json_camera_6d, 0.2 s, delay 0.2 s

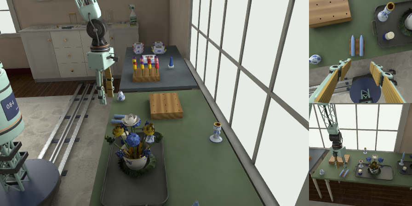R -246 -34 1174, 2 88 47, -26 46 -85, 74. Base. Camera 689, -3 -88 -48
{"arm": {"position": [-0.246, -0.034, 1.174], "rotation": [0.964, 0.104, -0.243, -0.263, 0.456, -0.850], "gripper": 0.074}, "base": [0.000, 0.000, 0.000]}

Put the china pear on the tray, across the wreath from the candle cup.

{"arm": {"position": [-0.236, -0.075, 1.267], "rotation": [0.992, 0.035, -0.121, -0.122, 0.481, -0.868], "gripper": 0.074}, "base": [0.000, 0.000, 0.000]}
